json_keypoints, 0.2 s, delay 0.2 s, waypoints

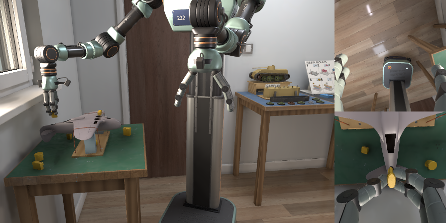R 473 -536 157, 4 2 -100, 89 45 4, 6, tips 0 -11 146, 12 13 146, -12 12 147. L 606 131 266, 0 0 -100, 0 -100 0, 126, tips 0 75 145, 12 -74 147, -12 -74 147. Base. Camera 1271 264 428, -91 -33 -26, -34 94 -1
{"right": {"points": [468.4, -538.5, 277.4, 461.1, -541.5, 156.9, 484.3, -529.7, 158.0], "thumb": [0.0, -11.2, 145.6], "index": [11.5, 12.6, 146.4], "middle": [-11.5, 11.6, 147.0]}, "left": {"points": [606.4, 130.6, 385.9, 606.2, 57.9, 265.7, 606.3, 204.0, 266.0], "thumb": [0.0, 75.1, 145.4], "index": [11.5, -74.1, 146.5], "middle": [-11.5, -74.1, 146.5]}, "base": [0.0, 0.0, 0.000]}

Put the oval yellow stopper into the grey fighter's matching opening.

{"right": {"points": [472.8, -541.4, 259.1, 469.2, -545.1, 138.8, 486.5, -535.2, 139.6], "thumb": [0.0, 2.1, 139.6], "index": [11.5, 4.2, 143.0], "middle": [-11.5, 0.5, 142.8]}, "left": {"points": [605.1, 130.7, 386.3, 605.0, 57.7, 266.3, 605.0, 203.8, 266.4]}, "base": [0.1, -0.3, -0.001]}
